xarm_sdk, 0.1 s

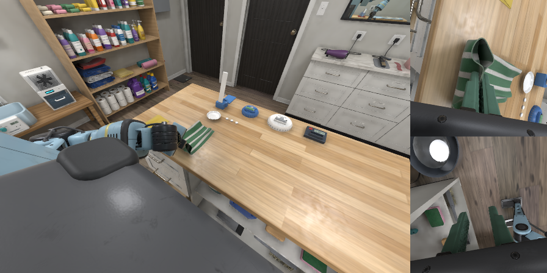R 240 -460 799, 0 -1 -100, -100 0 0, 31. L 426 376 919, 54 38 -75, 81 0 58, 3. Base. Head 35 46. Camera 152 46 1368, 57 40 -72, 57 -82 0
right.set_servo_cartesian([239.9, -459.5, 798.8, 180.0, -0.7, -89.9])
right.set_gripper_position(242)
left.set_servo_cartesian([425.6, 375.7, 918.5, 142.2, -18.0, 103.5])
left.set_gripper_position(22)
base.move(0.0, 0.0, 0.0)
head.move(35.1, 46.1)

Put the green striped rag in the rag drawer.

right.set_servo_cartesian([239.9, -459.5, 798.9, 180.0, -0.6, -89.9])
left.set_servo_cartesian([436.5, 375.8, 937.8, 149.7, -19.6, 101.0])
left.set_gripper_position(15)
base.move(0.1, 0.0, 0.0)
